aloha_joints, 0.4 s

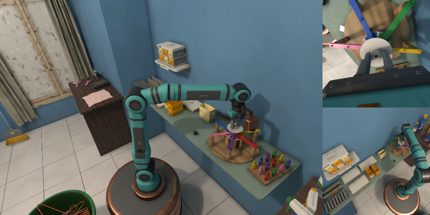R joints -9 0 95 0 85 69, 651 90 1006, 0 0 -100, 87 50 0, 30. Base. Camera 455 -783 1718, -22 81 -55, 98 19 -11
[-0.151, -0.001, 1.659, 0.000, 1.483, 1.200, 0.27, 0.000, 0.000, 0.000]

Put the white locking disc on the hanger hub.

[-0.152, 0.001, 1.667, 0.000, 1.470, 1.201, 0.00, 0.000, 0.000, 0.000]
